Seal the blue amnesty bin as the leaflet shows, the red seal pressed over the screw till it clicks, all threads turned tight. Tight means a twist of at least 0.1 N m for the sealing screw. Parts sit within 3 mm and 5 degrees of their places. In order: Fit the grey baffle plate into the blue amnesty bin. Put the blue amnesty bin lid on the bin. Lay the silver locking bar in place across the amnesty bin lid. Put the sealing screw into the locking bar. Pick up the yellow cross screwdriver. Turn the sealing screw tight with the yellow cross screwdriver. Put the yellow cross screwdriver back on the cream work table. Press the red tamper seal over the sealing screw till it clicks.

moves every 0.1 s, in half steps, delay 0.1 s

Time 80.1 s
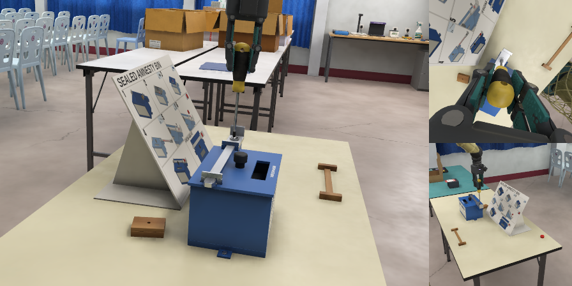C517 R512530487498600499600502499031e610410523

hold
R502506499502498499500
R502504499
R499502498
R499496498
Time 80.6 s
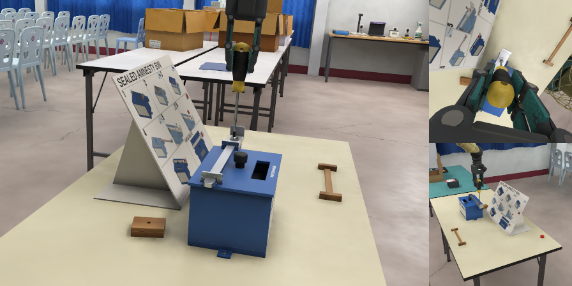C517 R512530487498600499600501495031e611410522

R500492497502486499500
R500490497500466500500
R500494497500436500500e489514557
R502498499500410500500
R501500502500398500500e481532583
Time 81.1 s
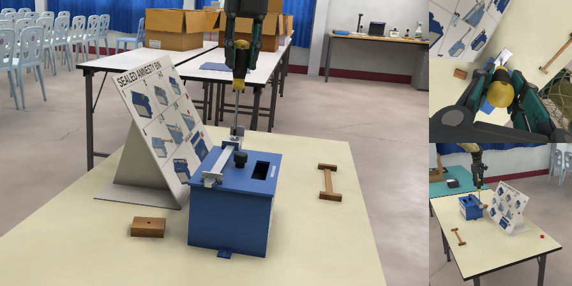C517 R512528486500600499598501522031e609412528

R503500500500394500500
R502498499498392501500e479542580
R502498499500392500500e476546576
R503500500500392500500
R503502500500392500500e477548561
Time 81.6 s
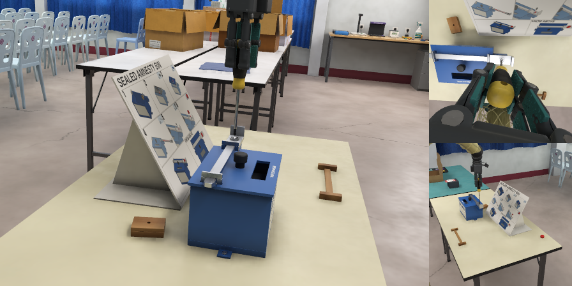C517 R513528486500600499533501594031e604422549

R503500500500392500500
R500500500500392500500e479550550
R498500501500392500500
R500500503501394502500e480550544
R500500500501394502500
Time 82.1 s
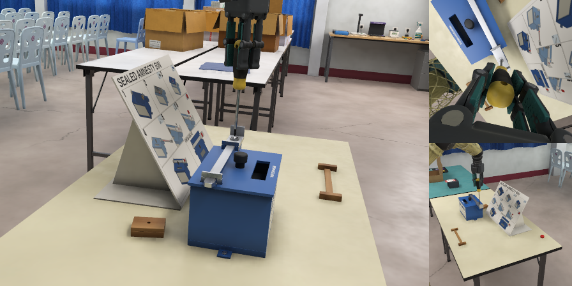C517 R513528487502600500435501576031e598435564

R500500500500392500500e482546533
R500500500500392500500
R500500500500392500500e484546529
R500500500500392500500
R498500501500392500500e485542523
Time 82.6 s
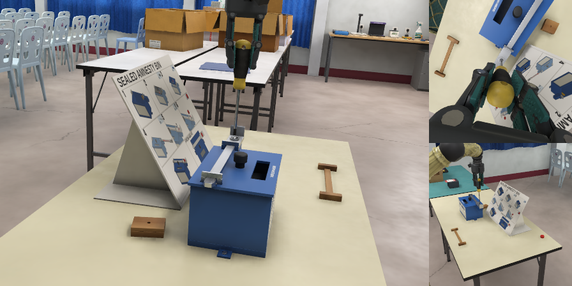C517 R513528487501600501401501483031e593448573

R499500498500394500500
R499500498501396502500e486538518
R499500498501396502500
R499500498500396500500e488538514
R499500498500414500500
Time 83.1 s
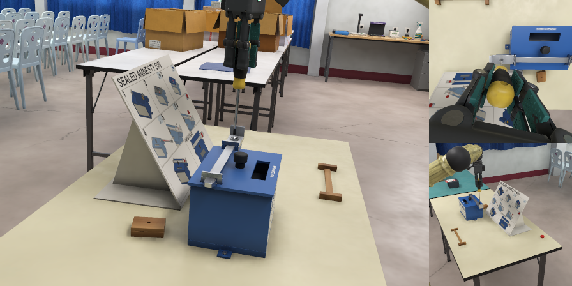C517 R512528487500600501463501407031e589458579

R499500498500438500500
R499498498500464500500
R500500497500486500500
R500500500
hold
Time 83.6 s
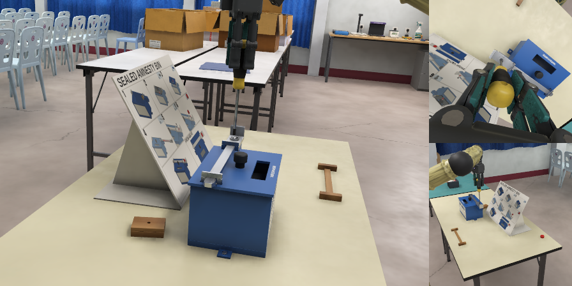C517 R512528487499600501513501401031e588463580

hold
R502500499
R500504500e497508502
R500506500
R500508500500504500500
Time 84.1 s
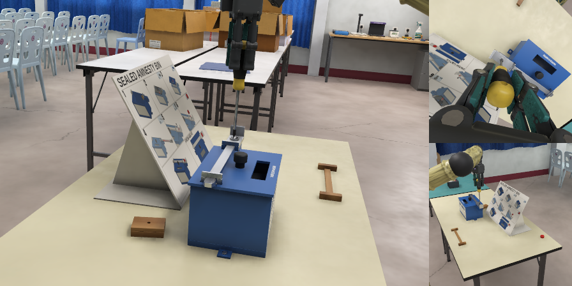C517 R512529487499600501513501401031e588464581

R502506499500516500500
R500506500500534500500
R500506500500560500500e504482492
R500504500502588499500e506476488
R502506499502602499500
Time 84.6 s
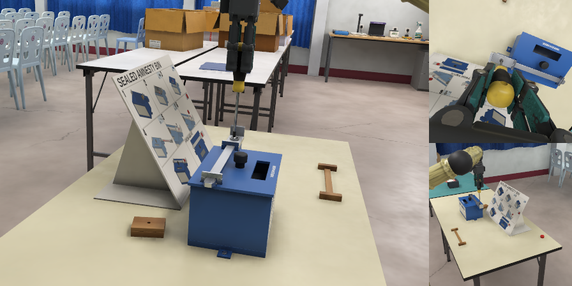C517 R512530487500600500477500403031e588462580

R502506499502606499500e510464483
R502506499500608500500
R502506499500608500500e512462479
R502506499502606499500
R502506499502606499500e511462475
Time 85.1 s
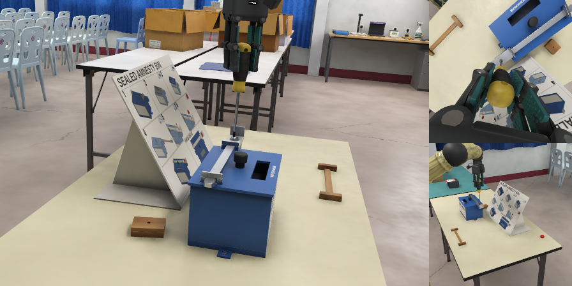C517 R513530487500600500405500468031e592452576

R502506499502606499500
R500506500500608497500e512458469
R499506498500608497500
R500506497500606497500e515456462
R502506499502606499500e515458462
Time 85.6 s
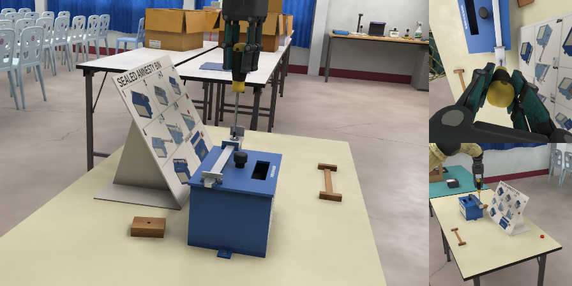C517 R512530487501600499423501563031e596440568

R502506499502606499500
R502506499500606497500e517454451
R502506499500604497500
R502506499500598497500e516458447
R502506499500596497500
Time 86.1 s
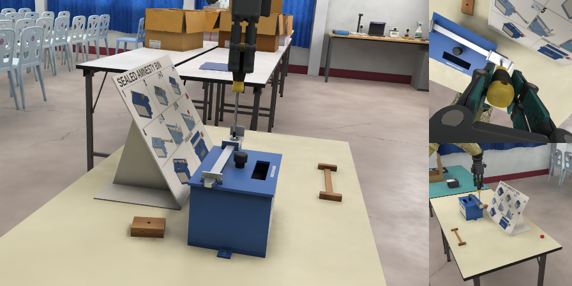C517 R512530487500600498510502599031e601428557

R500506497502592499500e516462439
R500506497502588499500
R500506500500586497500
R500506500500584497500e513470436
R500506500502584499500
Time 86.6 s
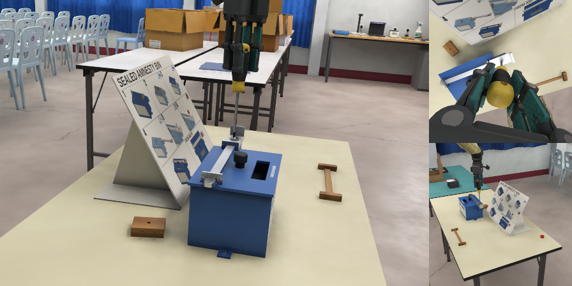C517 R512530487499600498582502558031e606417542

R500506500502582499500e513474429
R502506499502570499500
R500506500502554499500
R500506500502534499500
Re497500490
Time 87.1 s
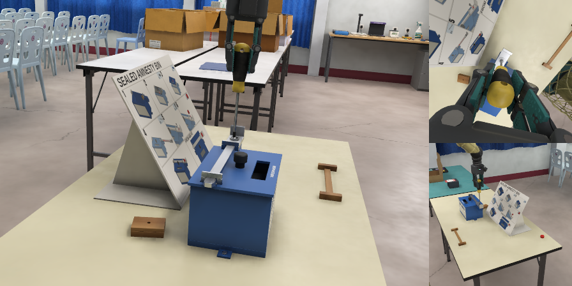C517 R512530487498600499600502498031e610411526

hold
hold
R500500500499502498500
R499496498502500499500
R499492498502482499500
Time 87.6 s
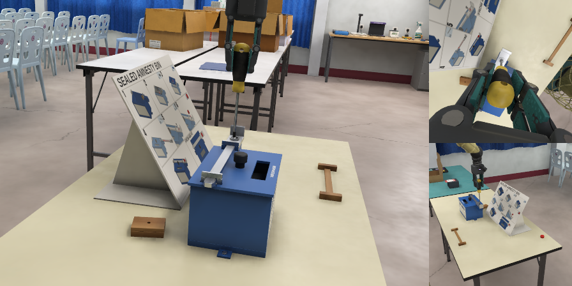C517 R512530487499600499600501495031e610411525

R500490500500460500500
R501494502500430500500e487518561
R502500499500406500500
R500502497500396500500e478538582
R502500499500394500500
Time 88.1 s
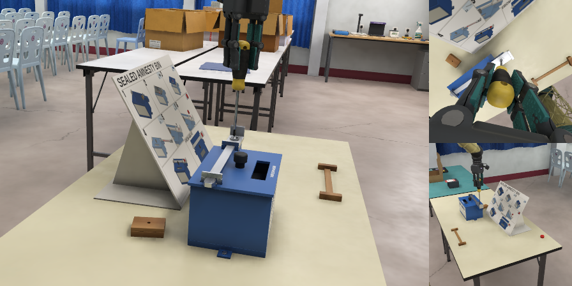C517 R512529487500600499585501553031e607414536

R503498500500392500500e478544575
R503498500500392500500
R500500500500392500500e477550564
R500500500500392500500
R501500502500394500500e479550552
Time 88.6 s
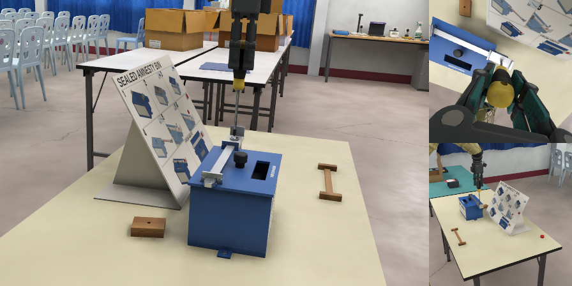C517 R513528487501600499497501600031e601427555

R503500500500394500500
R500502500500392500500e479548542
R500500500501392502500e479550540
R501500502501392502500
R501500502500392500500e482546530
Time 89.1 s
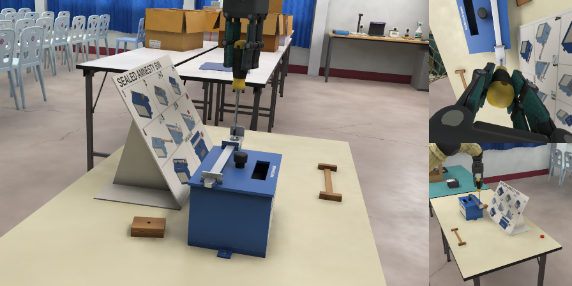C517 R513529487501600500413501549031e596440568

R500500500500392500500
R497502500500392500500e482544526
R498500501500392500500
R498500501501392502500e485540521
R500500497501394502500
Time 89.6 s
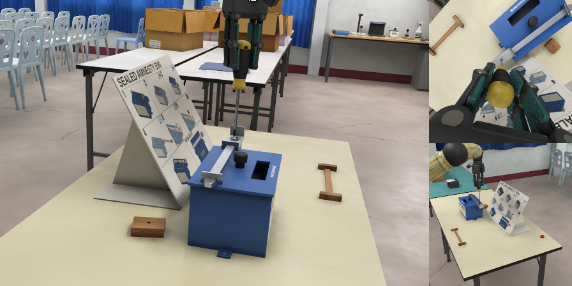C517 R512529487501600501414501450031e592452576

R499500498500396500500e487538517
R499498498500398500500
R499500498500400500500e488536514
R499500498500418500500
R499500498500442500500
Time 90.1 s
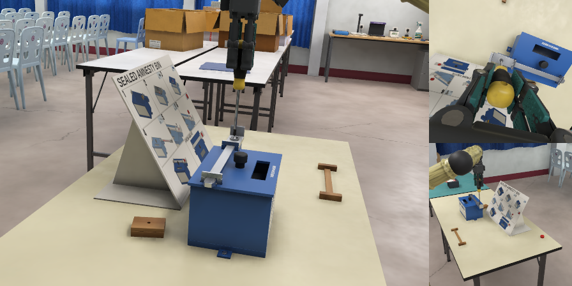C517 R512529487500600501493501400031e588462580

R500500500500470500500
R502498499501490502500
hold
R502498499500500500500
R500500500
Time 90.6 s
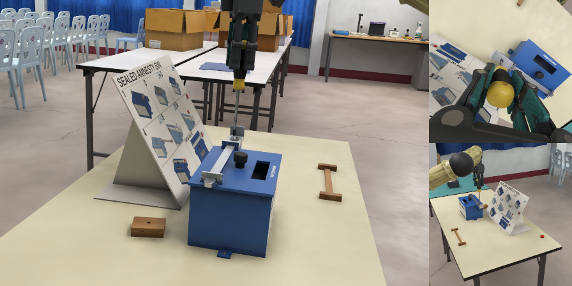C517 R512529487499600501513501401031e588464581

R499502498e498506501
R500504497e496510501
R500506497500502500500
R500508500500504500500
R500506500500520500500
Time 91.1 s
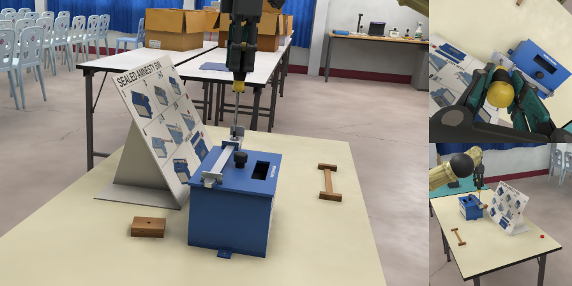C517 R512530487499600501512501401031e587465581

R502506499500542500500
R502508499500568500500e504482492
R502506499499590498500e507476490
R502506499499602498500e509470486
R502506499499604498500
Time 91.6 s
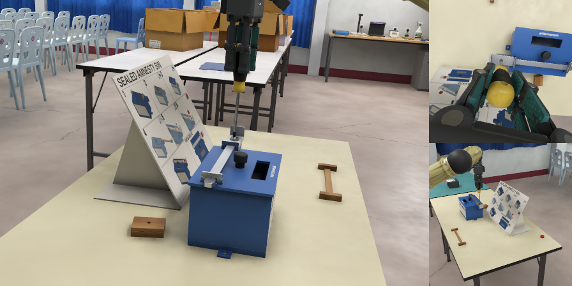C517 R512530487500600501454500411031e588460579

R502506499499604498500e510466483
R500506500500606497500e509468481
R500506500500606497500
R502506499502606499500e512462476
R502506499502608499500
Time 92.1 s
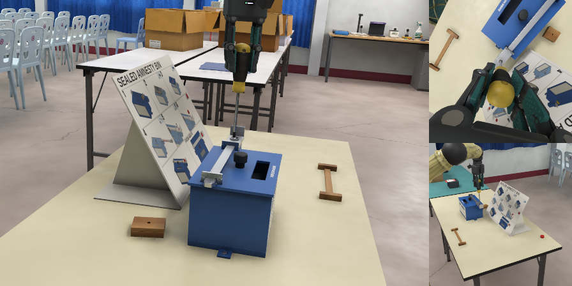C517 R512530487501600500400500491031e592450575

R500506500500610497500e513458471
R500506500500610497500
R502506499500608497500e513456463
R502506499500608497500
R502506499500610497500e516454457
